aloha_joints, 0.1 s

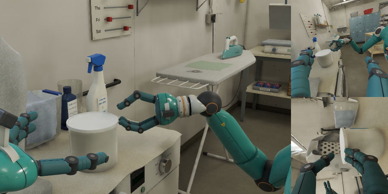R joints 56 29 1 125 -138 59 3, 609 -96 147, 79 61 -9, -7 -5 -100, 24, tips 0 -21 145, 12 20 146, -12 20 146. L joints 57 51 27 101 -55 88 -140, 482 234 229, 11 -99 -7, -97 -9 -22, 126, tips 0 75 145, 12 -74 147, -12 -74 147. Torso joints 353. Camera 102 562 452, 53 -80 -30, -83 -55 0
[0.995, 0.887, 0.465, 1.762, -0.966, 1.528, -2.439, 1.00, 0.000, 0.075, 0.145, 0.012, -0.074, 0.147, -0.012, -0.074, 0.147, 0.977, 0.513, 0.018, 2.175, -2.417, 1.026, 0.050, 0.19, 0.000, -0.021, 0.145, 0.012, 0.020, 0.146, -0.012, 0.020, 0.146, 0.353]

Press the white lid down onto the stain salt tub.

[0.995, 0.887, 0.464, 1.762, -0.966, 1.528, -2.439, 1.00, 0.000, 0.075, 0.145, 0.012, -0.074, 0.147, -0.012, -0.074, 0.147, 1.010, 0.531, 0.028, 2.178, -2.395, 1.063, 0.068, 0.12, 0.000, -0.016, 0.145, 0.012, 0.016, 0.147, -0.012, 0.015, 0.146, 0.353]
